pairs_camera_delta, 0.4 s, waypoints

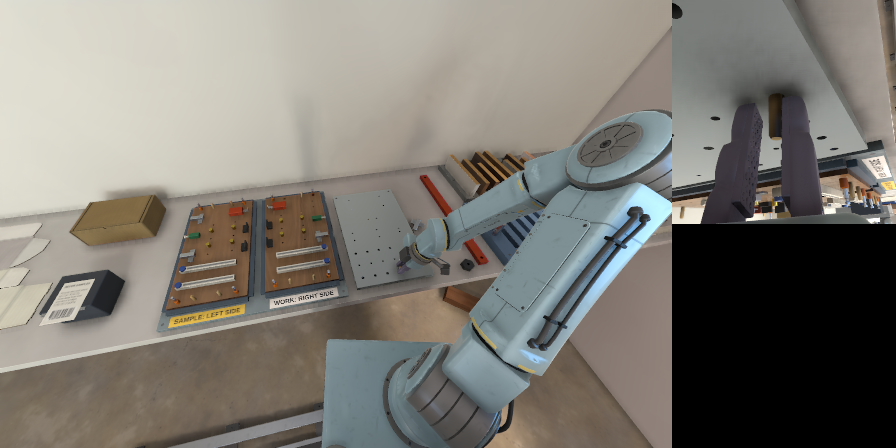R 202 140 721, -34 59 73, -8 76 -65, 14. Base. Head 2 49. Camera 656, 0 -65 -76

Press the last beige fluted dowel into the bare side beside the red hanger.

position x=+0 y=+0 z=+0 rotation rx=-0.5 ry=+0.4 rz=-0.4 grip=-14 | base forward=+0 left=+1 turn_left=+0.0 | head pan=-0.1 tilt=+0.0
